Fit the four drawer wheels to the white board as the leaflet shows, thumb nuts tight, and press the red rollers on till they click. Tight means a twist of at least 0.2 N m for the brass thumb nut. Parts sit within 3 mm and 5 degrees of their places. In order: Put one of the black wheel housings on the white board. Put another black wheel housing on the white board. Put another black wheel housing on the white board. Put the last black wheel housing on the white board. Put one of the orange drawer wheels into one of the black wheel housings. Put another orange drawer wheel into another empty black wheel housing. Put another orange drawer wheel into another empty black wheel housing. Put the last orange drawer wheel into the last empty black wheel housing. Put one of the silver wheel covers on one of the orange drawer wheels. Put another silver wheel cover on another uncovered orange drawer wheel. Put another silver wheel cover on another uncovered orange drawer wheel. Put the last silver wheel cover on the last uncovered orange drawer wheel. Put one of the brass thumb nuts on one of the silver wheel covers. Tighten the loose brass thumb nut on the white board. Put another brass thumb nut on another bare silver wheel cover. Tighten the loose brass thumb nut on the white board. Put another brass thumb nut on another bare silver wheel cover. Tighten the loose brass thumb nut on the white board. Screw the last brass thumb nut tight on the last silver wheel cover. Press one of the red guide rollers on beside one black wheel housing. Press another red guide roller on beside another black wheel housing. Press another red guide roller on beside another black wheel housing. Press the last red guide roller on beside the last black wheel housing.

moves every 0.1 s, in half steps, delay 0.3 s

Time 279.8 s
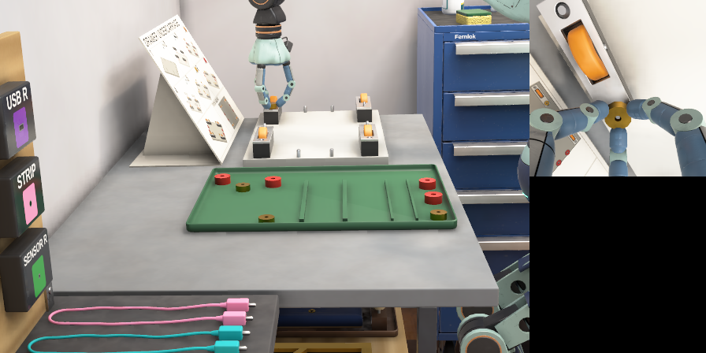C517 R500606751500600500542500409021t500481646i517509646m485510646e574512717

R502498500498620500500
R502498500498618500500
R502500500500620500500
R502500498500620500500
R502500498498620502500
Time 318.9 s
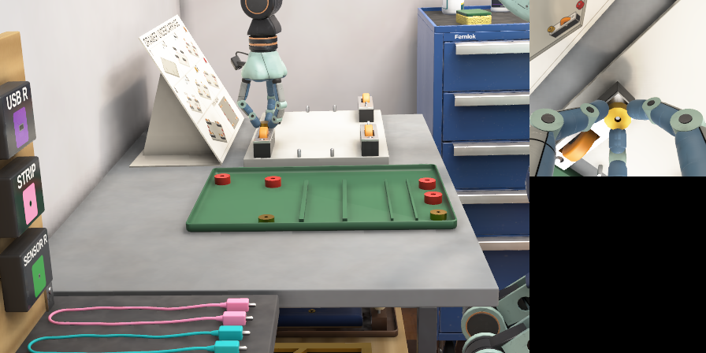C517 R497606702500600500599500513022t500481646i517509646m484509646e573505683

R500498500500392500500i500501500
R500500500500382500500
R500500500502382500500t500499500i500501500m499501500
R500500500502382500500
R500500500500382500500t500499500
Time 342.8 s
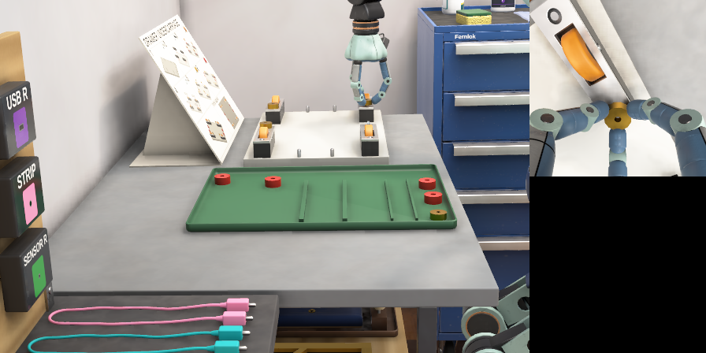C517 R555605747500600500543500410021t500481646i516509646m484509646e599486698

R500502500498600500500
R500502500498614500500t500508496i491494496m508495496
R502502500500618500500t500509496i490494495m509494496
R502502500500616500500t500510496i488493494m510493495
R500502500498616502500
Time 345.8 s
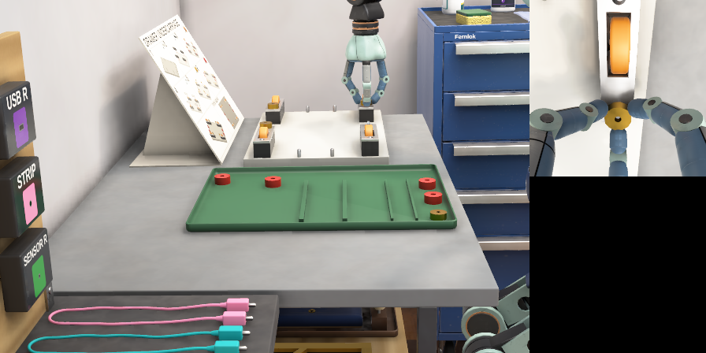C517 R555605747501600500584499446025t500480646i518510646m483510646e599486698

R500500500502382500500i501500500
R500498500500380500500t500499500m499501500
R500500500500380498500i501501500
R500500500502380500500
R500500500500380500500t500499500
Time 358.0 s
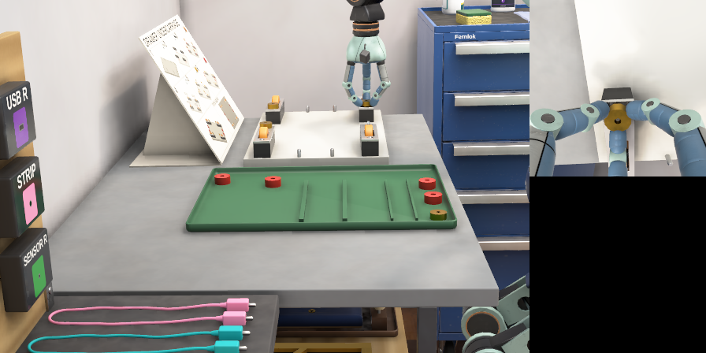C517 R555606747500600500428500570021t500482646i516509646m483510646e599486698

R498496500500618502500
R498496500500620502500
R500496500500620502500i488494494m512491493
R500498500500620500500
R500496502500620500500
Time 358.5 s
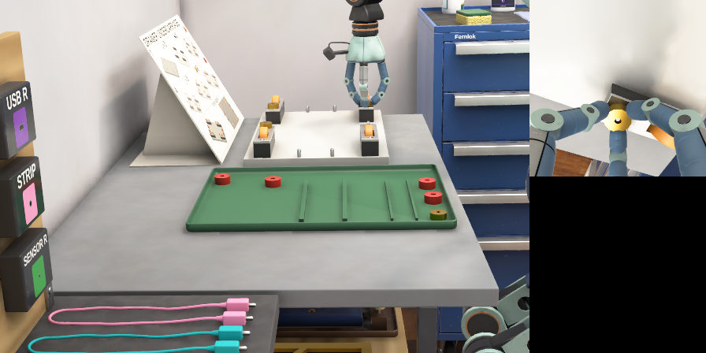C517 R555606747501600500531500595021t500482646i516509646m483510646e599486698

R500496502500620502500
R500496500500620502500
R500496500500616500500t500507497i491496496m509493495
R500496500500598500500t500502499i497499499m503498499
R500496500500572500500t500499500i501500500m499501500
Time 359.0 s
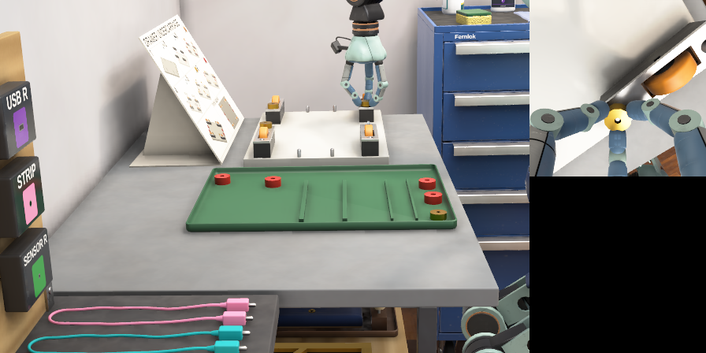C517 R555606747500600500599500513021t500482646i516509646m483510646e599486698

R500496498500514500500t500497500i503501500m497501500
R500496498500456500500t500497500
R502498498500412500500
R502500500500390498500
R500500500500384498500
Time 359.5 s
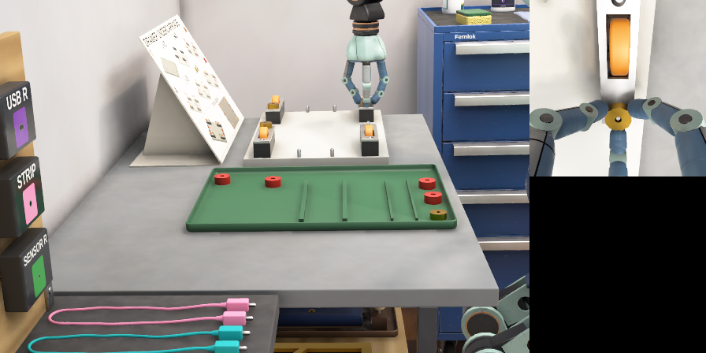C517 R555605747500600500584500446025t500480646i518510647m482511647e599486698

R498500500500382500500t500499500i501501500m500501500
R500500500500380500500
R502500500500380500500i501501500
R500500500500380500500t500499500
R500500500500380500500m499500500
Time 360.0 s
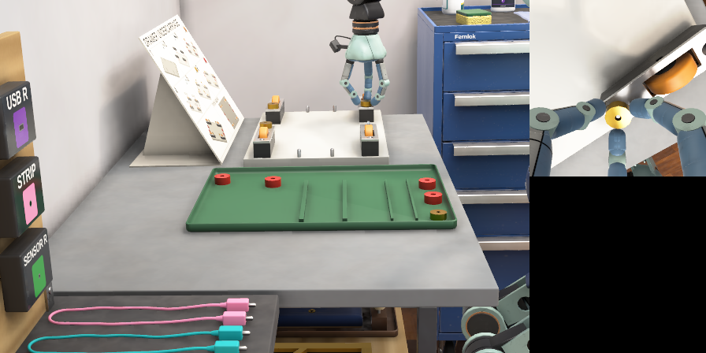C517 R555605747500600500592500539029t500478646i519511646m480511646e599486698

R500500500500380500500i501500500
R500500500500382500500
R500500500502382500500
R500500500502380500500
R500500500500380498500
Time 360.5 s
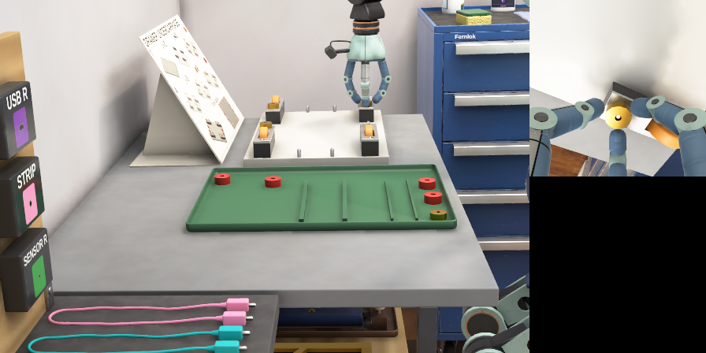C517 R555605747500600500505500600031t500477646i520512646m480512646e599486698

R500500500500380498500
R500500500500382500500
R500500500500382500500
R500500500502382500500
R500500500502380500500
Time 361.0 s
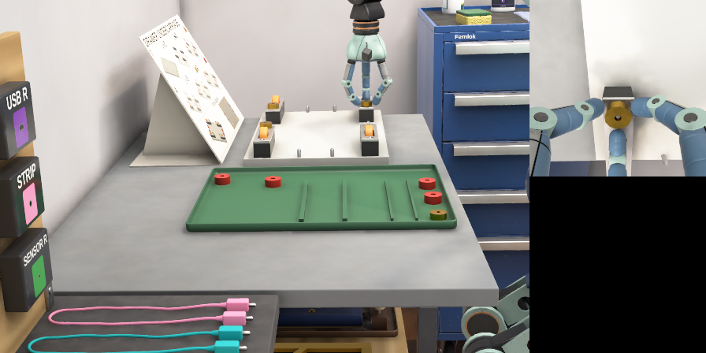C517 R555605747500600500412500548031t500477646i521512646m479512646e599486698

R500500500500380498500
R500500500500380498500
R498500500500380500500
R500500500502380500500
R500500500502382500500
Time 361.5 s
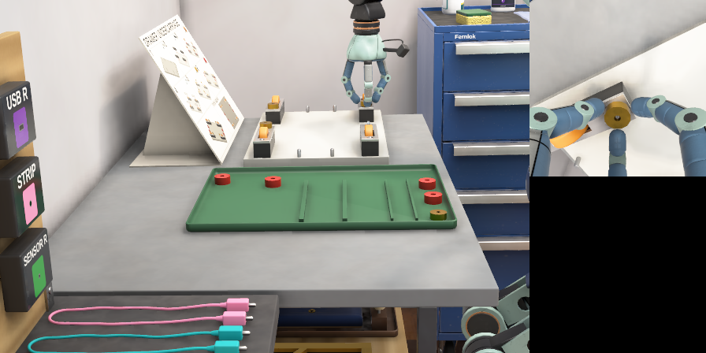C517 R555605747500600500418500442031t500477646i521512646m479512646e599486698

R500500498500386500500t500504500i496498500m504498500
R500500500500400500500
R500502500500424500500i496498500m504498500
R500500500500456500500t500499500i499500500m501500500
R500500500t500503499i495497498m505497498
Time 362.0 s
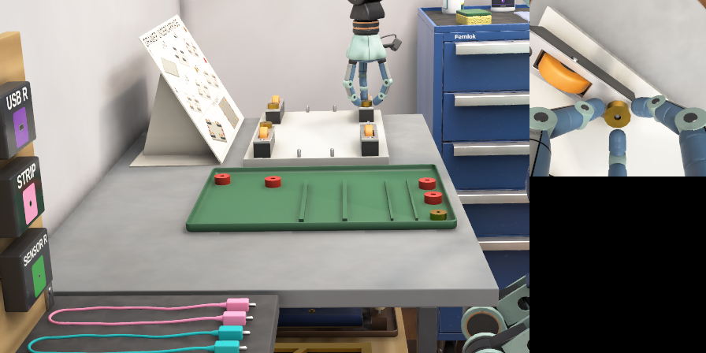C517 R555605747500600500515500401030t500477646i520511646m480511646e599486698

Rt500508497i490494495m509495495
Rt500505498i493496497m506496497
Rt500505498i493495496m507496497
Rt500505498i492495496m507496497
R500500500500516500500
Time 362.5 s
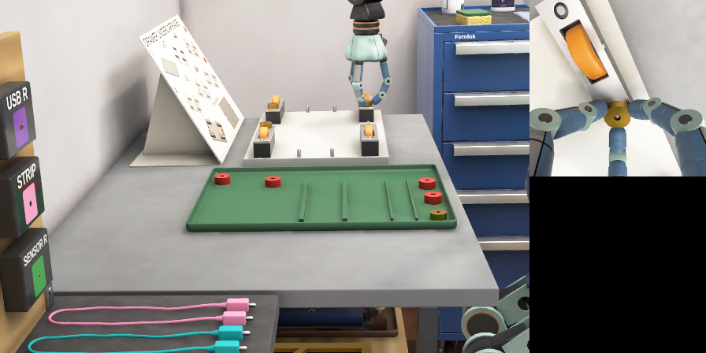C517 R555605747500600499549500413022t500481646i516510646m484509646e599486698

R500500500500544500500m508496496
R500498500500574500500t500506497
R500498500500600500500
R500500500500614500500t500507497i490495495m508494496
R500500500500620500500t500508497i489494494m510493495
R500500500500618502500t500509496i488494493m511493494
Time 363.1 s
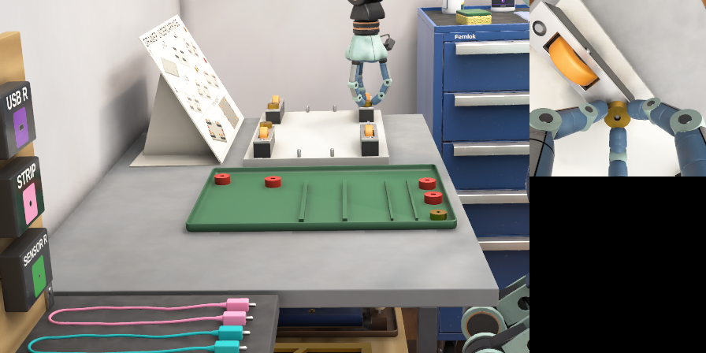C517 R555605747500600500520500402022t500481646i516509646m484509646e599486698

R500500500500620502500i488494494
R500498500498618502500
R500498500498618502500
R500500500498620500500
R500500500498622500500
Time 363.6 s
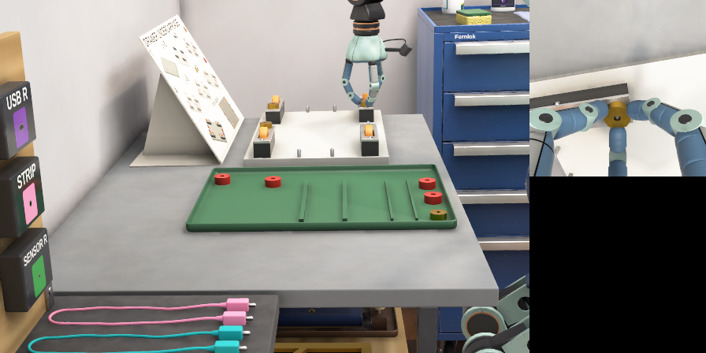C517 R555605747500600501422500437021t500481645i516509645m484509646e599486697

R500498500500618500500
R500498500500618502500
R500500500500620502500
R500500500500620502500
R500500500500618502500
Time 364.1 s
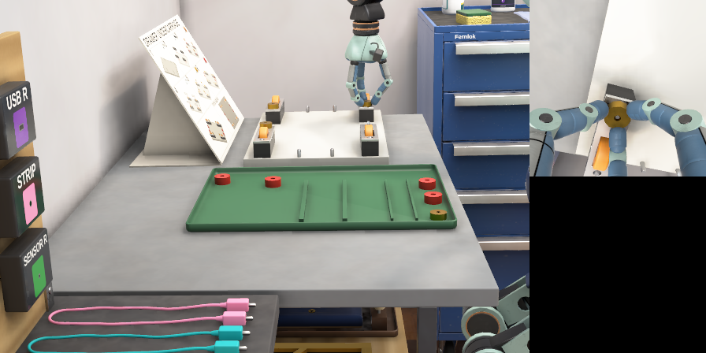C517 R555605747500600501409500542021t500481645i516510646m484509646e599486698

R500498500498618502500
R500498500498618502500
R500500500500618500500
R500500498500622500500
R500500500500620502500
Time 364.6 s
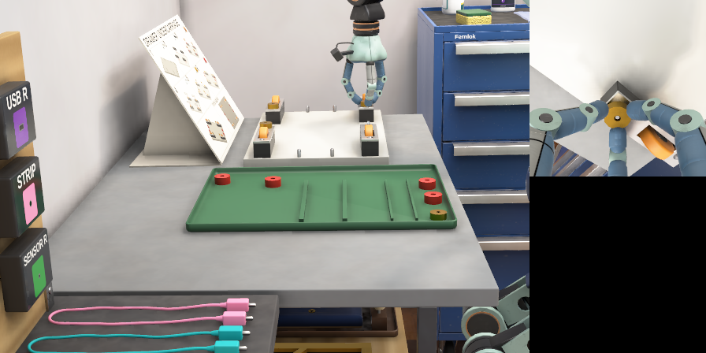C517 R555605747500600501499499600021t500481645i516510646m484509646e599486698

R500500500500620502500
R500498500500620502500
R500500500500620502500
R500500500500620500500
R500500500498610500500t500504498i494497497m506496497
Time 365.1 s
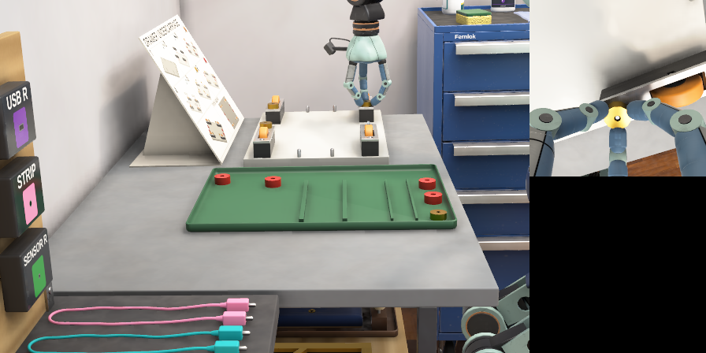C517 R555605747501600500589499545021t500481645i516510646m484509646e599486698

R500500500500590502500t500501500i499500500m500500501
R500498500t500498500i502501500m498501500
R500498500500482500500t500498500
R500498500500432498500
R500500500500400498500
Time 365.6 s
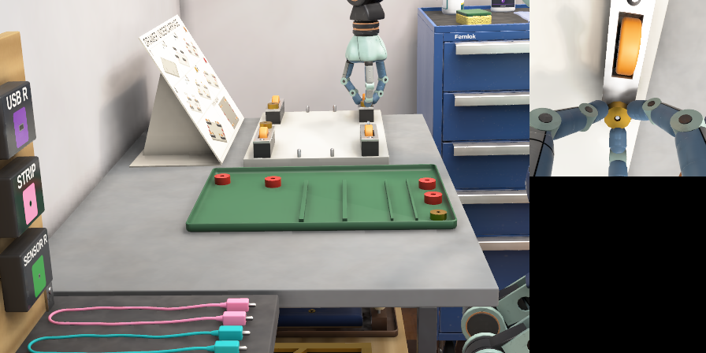C517 R555605747500600500585500447022t500481645i516510646m484510646e599486698

R500500500500386500500
R500500500500382500500t500501500
R500500500502382500500
R498500500502382500500
R500500500500384498500
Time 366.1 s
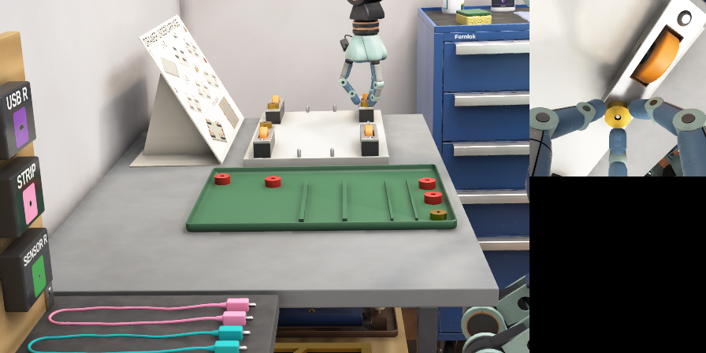C517 R555605747500600500600500506026t500479646i518511646m482510646e599486698

R500500500500382498500
R500500500500380498500
R500500500500382500500
R500500500500382500500
R500500502500382498500
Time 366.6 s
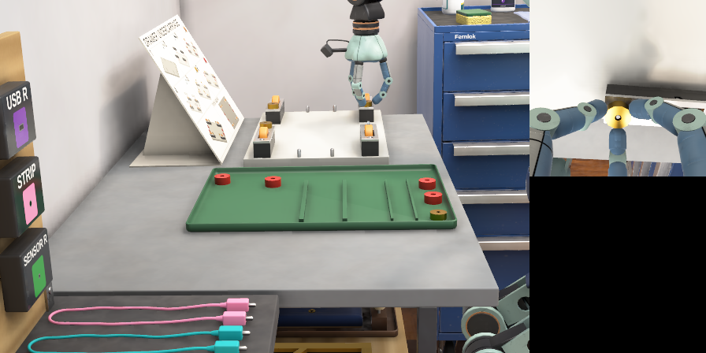C517 R555605747500600500540499592026t500479646i518511646m482510646e599486697

R500500500500382498500
R500500500500382500500
R500500500502384500500
R500500500502384498500
R500500500500382498500
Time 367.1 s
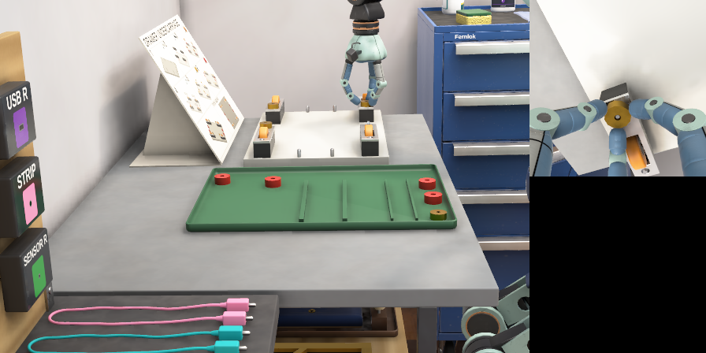C517 R555605747500600500435500576026t500479646i518511646m482510646e599486698

R500500500500382498500
R500500500500380500500
R500500500500382500500
R500500500502382498500
R500500500502382498500
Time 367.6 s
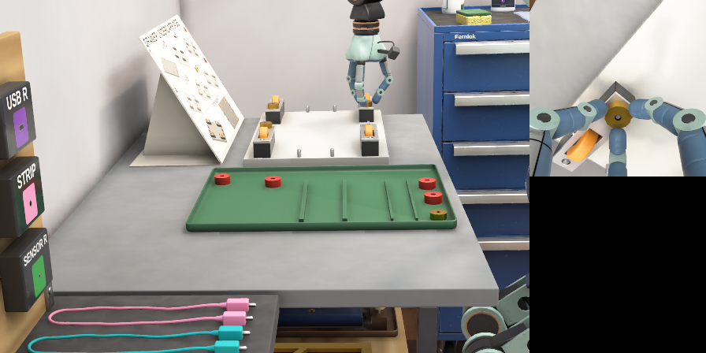C517 R555605747500600500403500477026t500479646i518511646m482510646e599486698

R500500500500382500500
R500502500500382500500
R500502500500392498500t500503501i497498501m503498501
R500502500502412498500
R500500500500440500500t500498501m499501501
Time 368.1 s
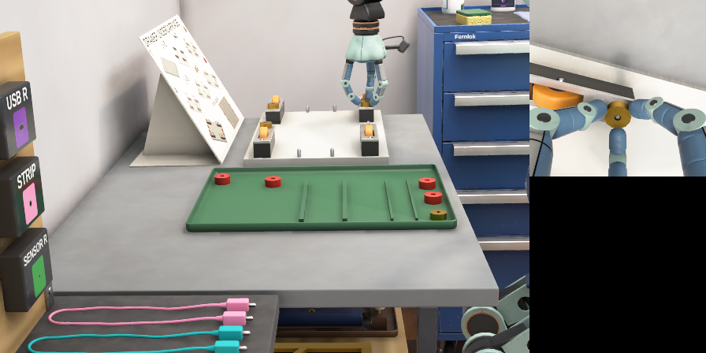C517 R555605747500600500477500403026t500479646i518511646m482510646e599486698

R500500500500472500500t500502498i496497497m505498497
Rt500507496i491494494m510495494
Rm510495495
Rt500506498i492495496
R500498500500516500500t500509497i488493494m512493494
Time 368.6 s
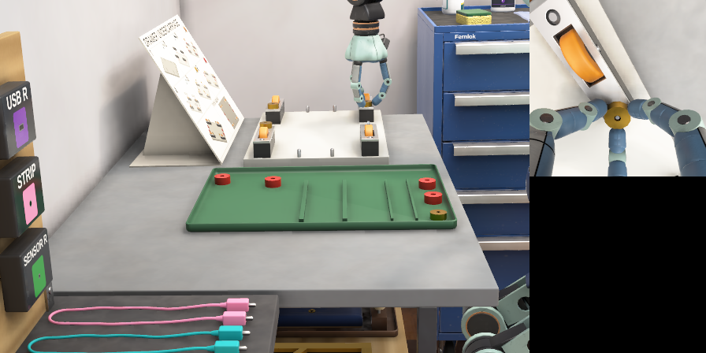C517 R555605747501600500544500410025t500479647i517510647m482510647e599486698

R500500500500544502500t500511495i485491492m515491492
R500500500500576502500
R500500500498600500500t500511495
R500500500498612500500t500512495i483491491m516490491
R500500500500616500500t500514493i481490489m518489489
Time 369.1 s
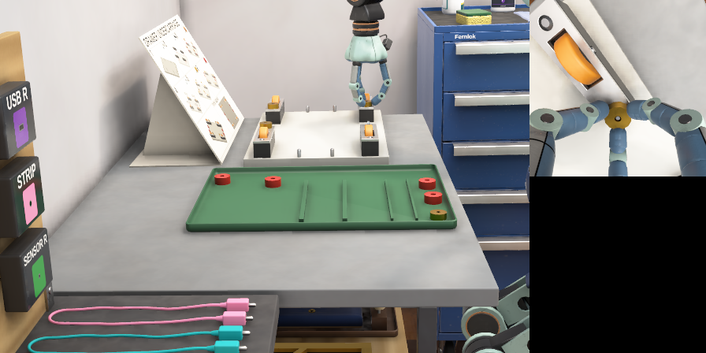C517 R555606747500600500530500405021t500482646i516509646m484510646e599486698

R500500500500618500500t500515492i479488487m520488487
R500500500498620502500t500516491i478488486m521487486
R500500498498618502500m521487487
R500500498500618500500t500516492
R500500498500618500500
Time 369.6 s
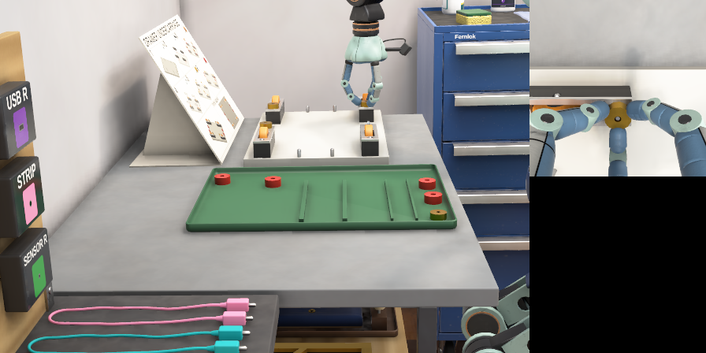C517 R555606747501600500434501425021t500482645i516509646m484509645e599486698

R500500500500618502500
R500500500498620502500
R500500500498618502500
R498500500498618500500
R498498498500616500500
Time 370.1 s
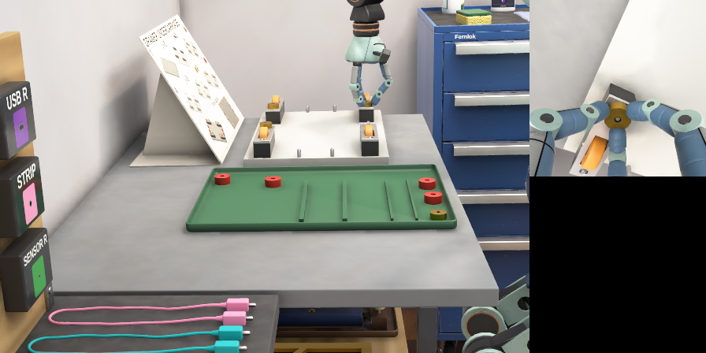C517 R555606747500600500403500526020t500482645i515509645m484509645e599486698

R498500500500604502500t500511495i485492492m515491492
R500500500500578502500t500512494i483492490m517489490
R498498500500560502500t500515493i480491489m518487489
R498500500500554500500t500516492i476491487m520485487
R498500500500544500500m519484487
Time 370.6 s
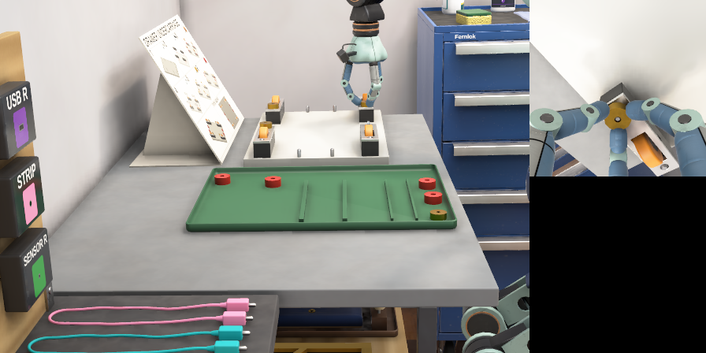C517 R555606747500600500475500597021t500482645i516509645m485510645e599486698

R498500500500530500500m518483487
R500500500500522500500i476495487m518481487
R500498500500518502500
R500498498500518502500i475497487m517479486
R500500498500518500500
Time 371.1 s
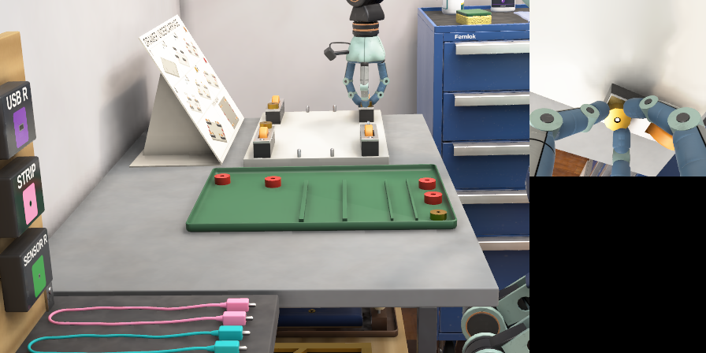C517 R555606747500600500520500598020t500482645i517505645m486513645e599486698

R500500498500518500500i475498487m516477486
R500498498500518500500
R500500498500518500500m515476486
R500500498500518500500
R500500498500518500500
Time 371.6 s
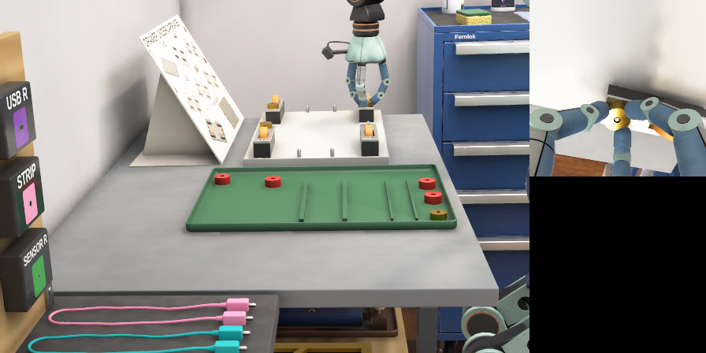C517 R555606747500600500535500593020t500482645i515508645m487513645e599486698

R500500500500518500500
R500500500500518500500
R498500498500520500500
R498500498500520500500m519482486
R500500500500518500500
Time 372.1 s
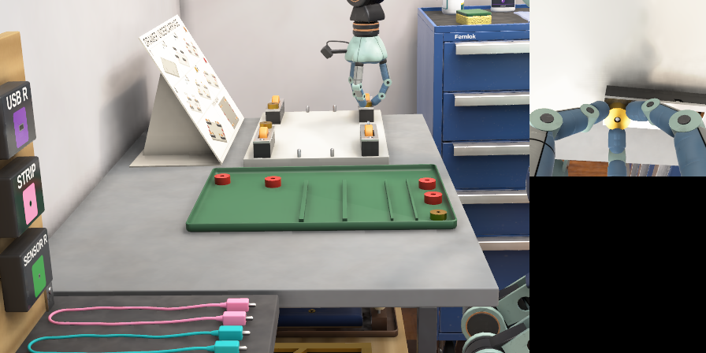C517 R555606747500600501550499587020t500482645i515509645m484508646e599486698

R500500500500500500500
hold
hold
hold
hold
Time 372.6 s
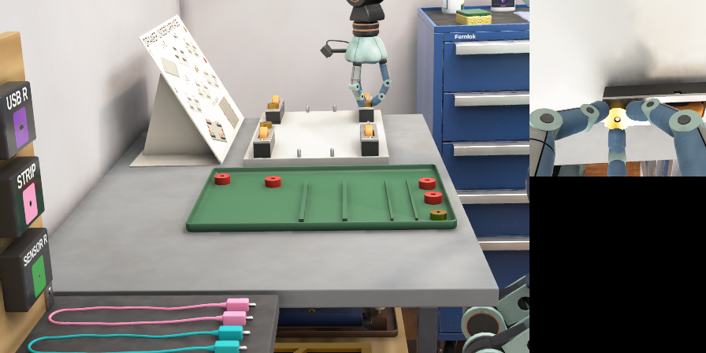C517 R555606747500600501559499581020t500482645i515509645m484508646e599486698

R500500500500480500500
R500500500500462500500
R500500500500466500500t501517492i478493488m520484486
R500500498500478500500t500513494i484493492m517489490
R500500498500488500500t500504498i495497498m507497497
Rt500499500i502499500m500502500
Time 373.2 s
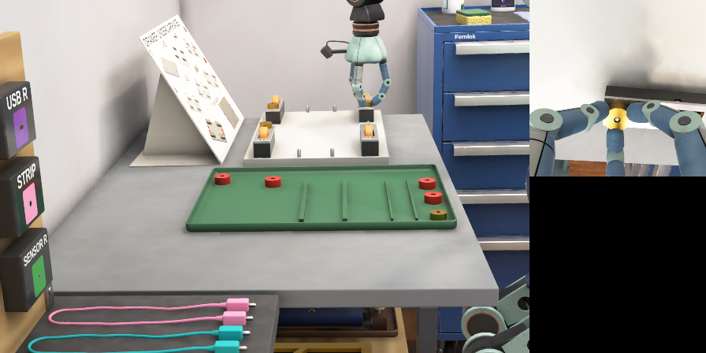C517 R555606747500600501545499589020t500482645i513511645m482506646e599486698

R502500500t500497500i504500500m499502500
hold
hold
R500496500
R500472500
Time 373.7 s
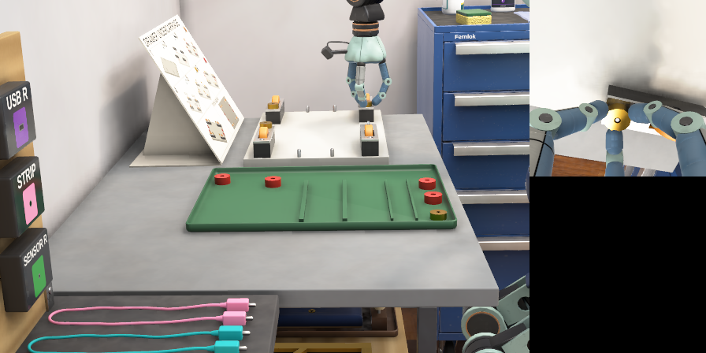C517 R555606747500600501536500593025t500480646i515513645m480508646e599486698

R500450498500498500500
R500460484500492500500t500499500i502500500m500502500
R502486464500486500500t500498501i503498501m501503500
R505500433500474498500i503499501m500503501
R506500407500460500500
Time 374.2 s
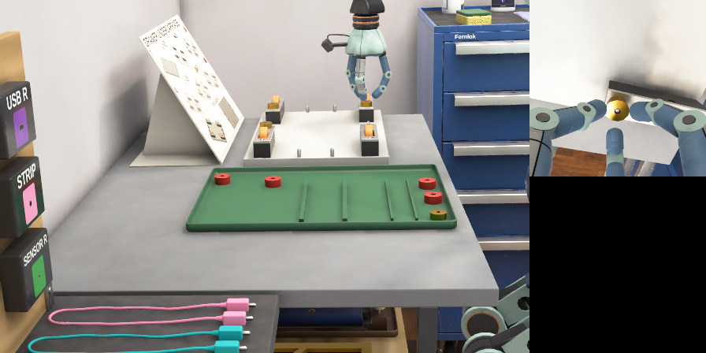C517 R555600747500600501535500594026t500479645i516513645m480508646e601484696

R508500385500450500500
R509500374500444500500
R508500370500440500500
R509500372498438500500
R508500368498434498500
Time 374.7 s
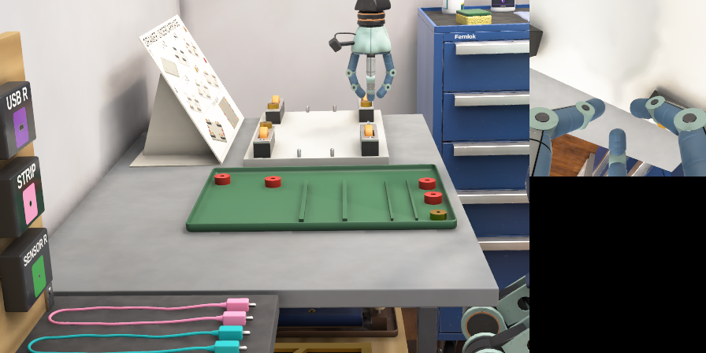C517 R556598727500600501507499600030t500477646i519511646m480511647e606478685

R508500368498434498500
R506500369498432498500
R503500371498430500500
R498500369498426500500
R498500369498426498500
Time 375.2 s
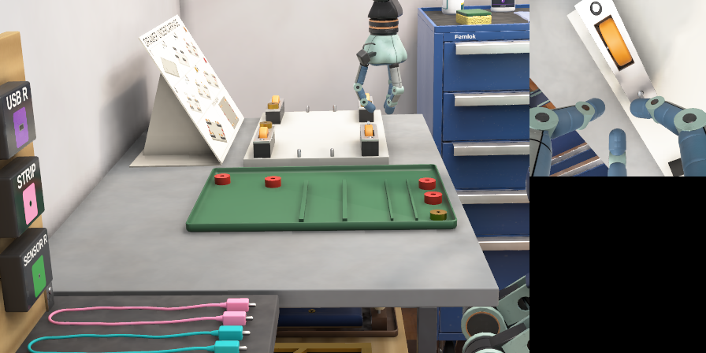C517 R558598692500600501449499586030t500477646i519511646m480511647e615472672

R504500367498426498500
R512500366498426498500
R518500369498428498500
R521500371496428500500
R516500370496428500500
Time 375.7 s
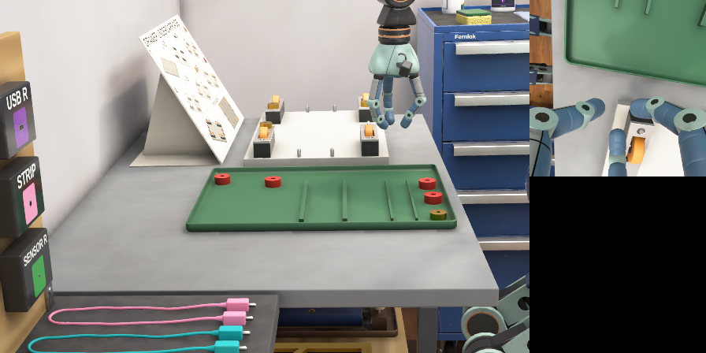C517 R559598657499600501406499534030t500477646i519511646m480511647e617471667

R510502368498430498500
R508512368500434498500
R508524368498436498500
R508536368498438500500
R507546377498442500500
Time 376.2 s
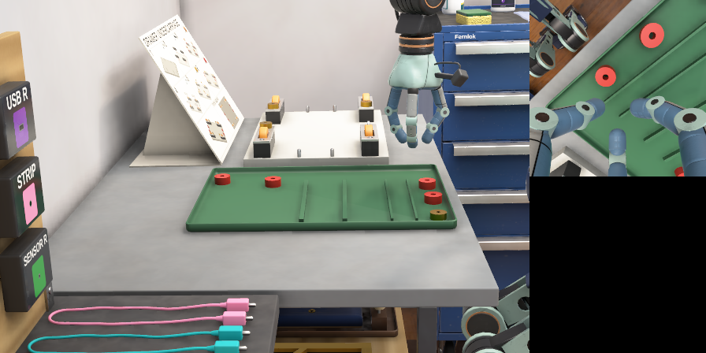C517 R563598622499600501405500468030t500477646i519511646m480511647e612473659

R505550397498454500500
R504546421498466500500
R501530454498480500500
R500514480498492500500
R499506494
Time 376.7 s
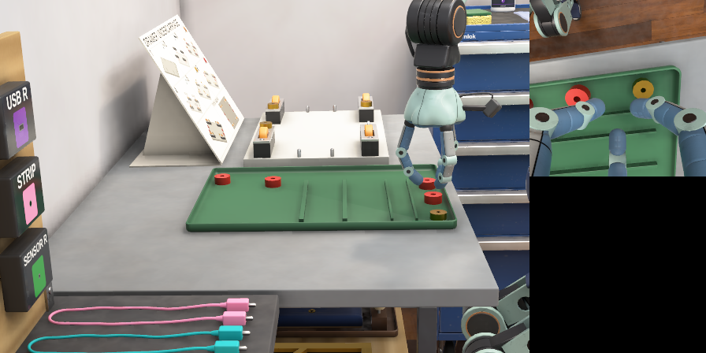C517 R566608590500600501435500424030t500477646i519511646m480511647e601483638

hold
hold
hold
hold
hold
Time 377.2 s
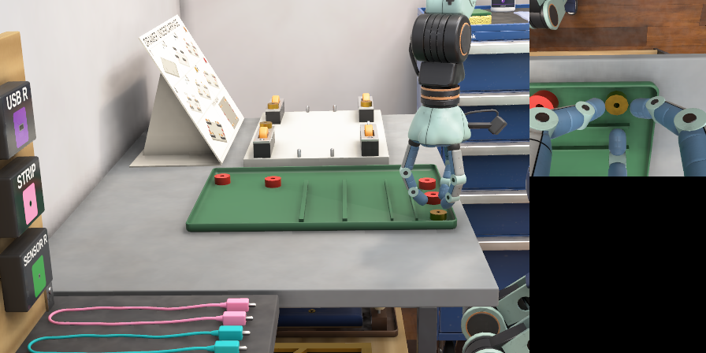C517 R566612583500600500443500418030t500477646i519511646m480511647e599486633

R500502500
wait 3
R500504498t500502499i498498499m504498498
R500510500t500506498i493496497m508495496
R502514502t500502500i498499500m504498499
R504518504t500504499i494497498m506497498
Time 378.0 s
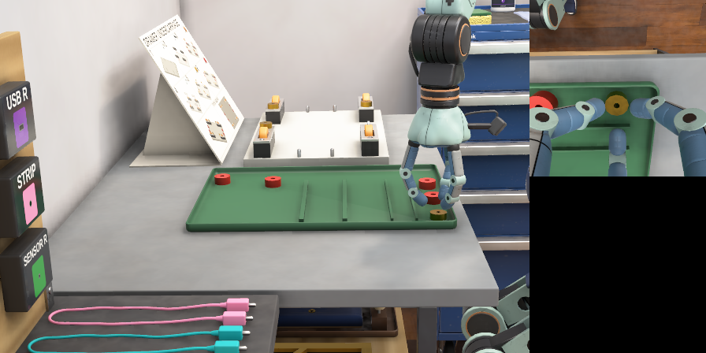C517 R566613583500600500443500418030t500477646i519511646m480511647e599486633

R504520502t500497501i504502502m495503502
R500518500t500497501m495503502
R500514500m493504503
Rt500503501i498499501m497502504
R502512502
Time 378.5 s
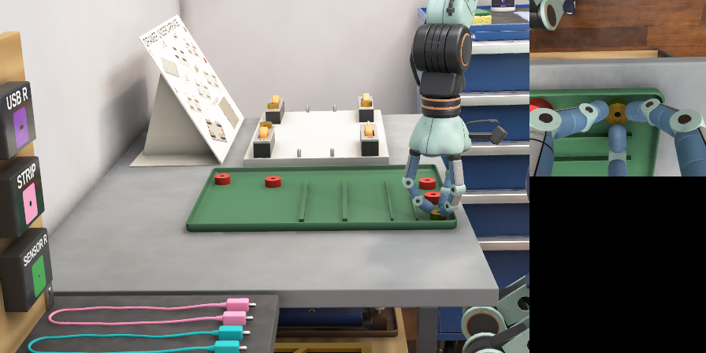C517 R566616583499600500442499418020t500480645i516509645m487507643e597488632

Rt500504500
Rt500499499i499500499m497502504
Rt500504498i495497498m496502503
Rt500507497i492495496m500500501
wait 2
R502510500t500503499i497498499m500500501
